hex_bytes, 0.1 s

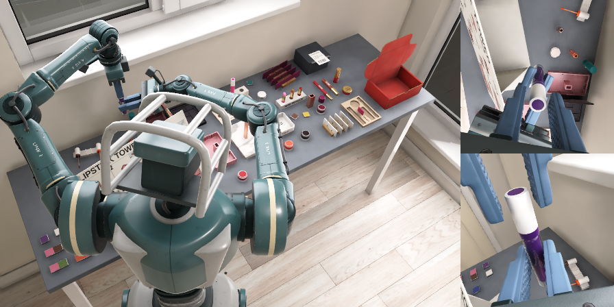R -318 1031 972, -95 29 -11, -11 0 99, 15. L -319 965 971, 2 100 -1, -34 1 94, 26. Base. Camera 1366, 2 80 60, 100 -2 0

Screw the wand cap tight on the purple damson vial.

800800800800800800FFF7FE8008047FE8035CCC3E800800800
